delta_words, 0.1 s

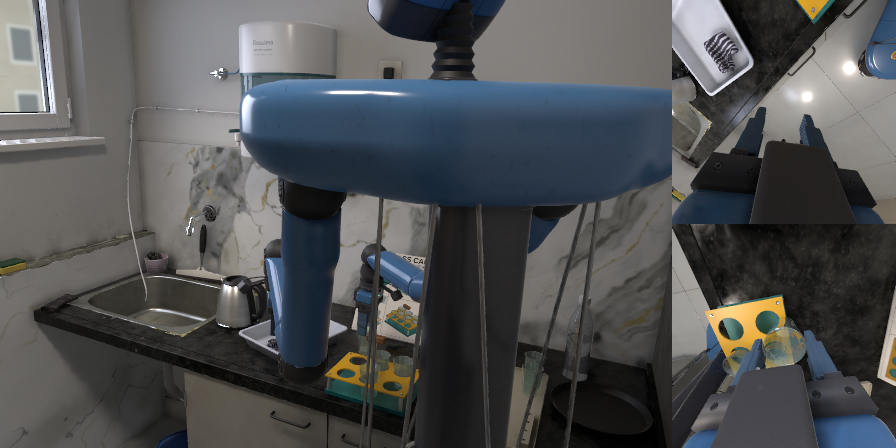R 104 657 1431, -7 100 4, 45 -1 89, 56. L -148 585 1285, -8 95 29, 9 29 -95, 50. Base. Camera 810, 0 23 97, 100 -2 0

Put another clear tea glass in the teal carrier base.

R left 26 down 1 near 25 tipaway 0 close 6 L up 1 near 1 B500500500
